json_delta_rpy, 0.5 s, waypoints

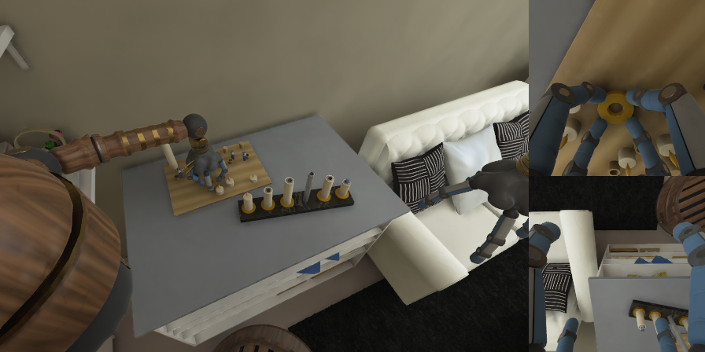R 584 -339 279, 2 -1 -100, 0 100 -1, 195, tips 0 -110 179, 109 0 179, 0 109 179, -109 0 179. L 600 475 27, 0 0 -100, -60 80 0, 47, tips 0 32 179, 34 0 179, 0 -35 179, -33 0 179. Base. Head 22 50. Camera 107 29 807, 59 24 -77, 37 -93 0

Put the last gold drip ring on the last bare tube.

{"right": {"position": {"x": 0.2, "y": 0.1, "z": 0.0}, "rotation": {"roll": 0.1, "pitch": 0.0, "yaw": 0.0}, "ring": {"ring_x": 0.1, "ring_y": 0.0, "ring_z": 0.0}}, "left": {"position": {"x": 0.3, "y": -0.3, "z": 4.4}, "grip": 0.10, "thumb": {"thumb_x": 0.0, "thumb_y": -16.2, "thumb_z": -7.9}, "index": {"index_x": -22.0, "index_y": -0.2, "index_z": -10.4}, "middle": {"middle_x": 0.0, "middle_y": 22.0, "middle_z": -10.9}, "ring": {"ring_x": 20.8, "ring_y": -0.3, "ring_z": -10.8}}, "base": {"forward": 0.0, "left": 0.2, "turn_left": 0.0}}
